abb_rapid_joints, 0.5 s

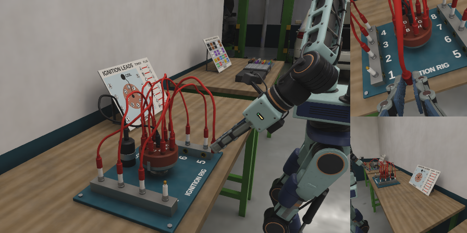R joints -86 46 0 86 -51 61 120, 258 552 1005, 67 -5 -74, -6 -100 1, 15. Torso joints 416. Base. Camera 92 1185 1328, 39 -85 -36, -91 -42 0
MoveAbsJ [-85.7,45.9,0.4,85.6,-50.9,61.0,120.3], vmax, fine, tool0;
g_MoveTo 14.5;
Set_torso [416.5];
Set_base [0.0,0.0,0.0];

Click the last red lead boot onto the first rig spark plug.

MoveAbsJ [-79.6,58.9,-0.1,63.2,-54.0,57.3,104.7], vmax, fine, tool0;
g_MoveTo 0.0;
Set_base [0.1,0.1,0.0];
